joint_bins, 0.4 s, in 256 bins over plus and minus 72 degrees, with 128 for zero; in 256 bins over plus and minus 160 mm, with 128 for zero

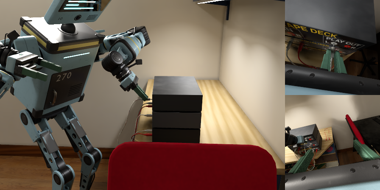R joints 40 54 35 132 -95 78 1, 453 -373 358, 82 47 -34, 50 -87 1, 110. L joints 132 1 -106 88 -113 93 117, 575 -2 186, 57 32 -76, 49 -87 1, 10. Torso joints 391. Base. Camera 1164 -887 551, -53 78 -32, 83 56 -1

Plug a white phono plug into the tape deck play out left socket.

128 128 128 128 128 128 128 255 128 128 128 127 128 127 127 0 128 128 128 128
